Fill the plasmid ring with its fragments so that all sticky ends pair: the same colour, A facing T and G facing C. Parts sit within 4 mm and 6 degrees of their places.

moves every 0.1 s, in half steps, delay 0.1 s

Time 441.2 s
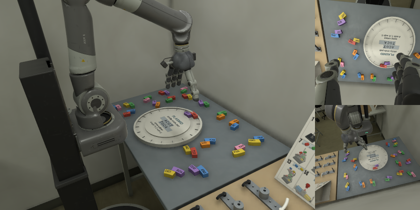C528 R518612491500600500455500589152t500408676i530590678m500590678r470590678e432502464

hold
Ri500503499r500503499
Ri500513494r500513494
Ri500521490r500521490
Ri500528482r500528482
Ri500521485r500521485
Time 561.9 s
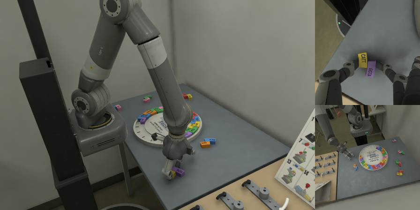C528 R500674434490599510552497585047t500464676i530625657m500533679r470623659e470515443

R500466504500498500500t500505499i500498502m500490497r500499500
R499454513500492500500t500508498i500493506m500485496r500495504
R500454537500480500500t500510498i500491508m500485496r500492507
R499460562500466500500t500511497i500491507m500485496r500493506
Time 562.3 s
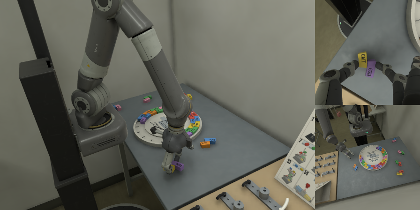C528 R499665436490599509548497587044t500464676i530621660m500531678r470617664e463511446

R499474587499452502500i500492506r500494504
R494488607499442502500i500493505
R490496614502436501500i500497502m500485496r500497502
R485498616502434501500
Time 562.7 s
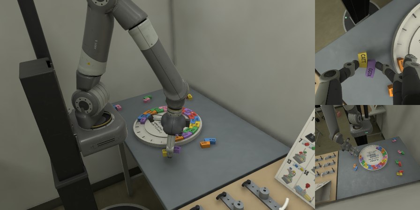C528 R498661456487599504512498599044t500465676i530608670m500532678r470606671e457508455

R477500613502434501500
R472500613503434499500
R465500609503434499500
R457500604502434501500
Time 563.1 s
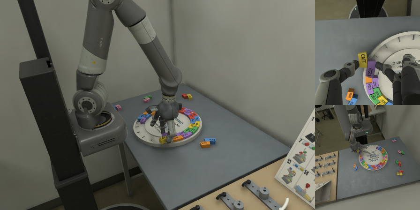C528 R493661481486599497461498592044t500465676i530606672m500532678r470605672e456507463

R447500601502434501500
R438500600502434501500
R432500599502434501500
R428500595502436501500
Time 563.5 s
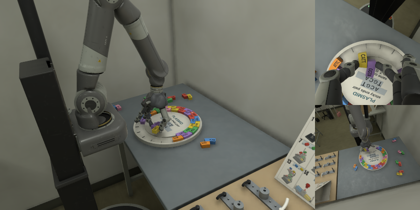C528 R481661503490599490421498561044t500465676i530606672m500532678r470606672e454507471

R427502587502440501500
R430504578502444501500
R441508563502454501500
R457510547502466501500
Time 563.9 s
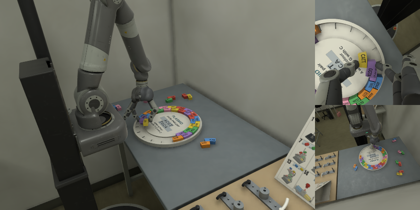C528 R465661521495599486402498520044t500465676i530606672m500532678r470606672e453508480

R474510529502480501500
R487508515502490501500
R494504506502496501500
R497502501502498501500
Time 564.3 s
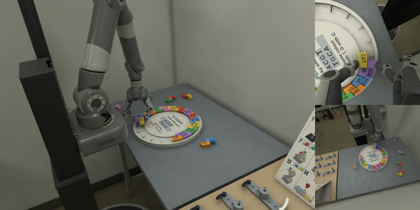C528 R460663527497599486400498506044t500465676i530606672m500532678r470606672e455510486

hold
hold
hold
R497502501
R497506501500498500500
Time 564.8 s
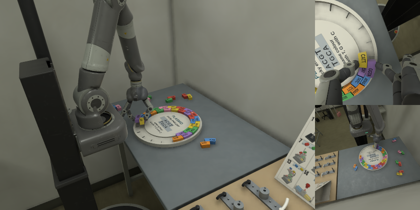C528 R460663527497599487400497506044t500465676i530606672m500532678r470606672e455510486

R497516501
R500524500
R500524500
R500518500
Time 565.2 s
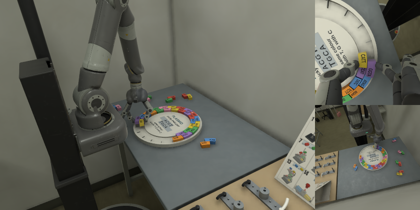C528 R459667527497599486400497505044t500465676i530606672m500532678r470606672e457512489

R500512500
hold
hold
hold
